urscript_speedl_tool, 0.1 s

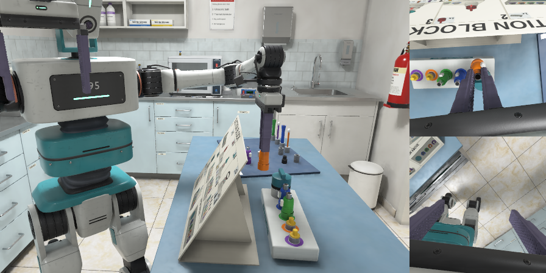R -310 90 593, 0 100 0, -78 0 -62, 128. L 181 289 829, 0 100 0, -3 0 100, 14. Base. Camera 495, 0 30 95, 100 -1 0

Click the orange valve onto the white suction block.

speedl(in_tool([0.000, 0.000, 0.000, 0.00, 0.00, 0.00]), a=5) # right
rq_move(0) # right
speedl(in_tool([0.006, -0.164, -0.016, 0.01, 0.00, -0.68]), a=5) # left
rq_move(255) # left
set_base([0.000, 0.000, 0.00])
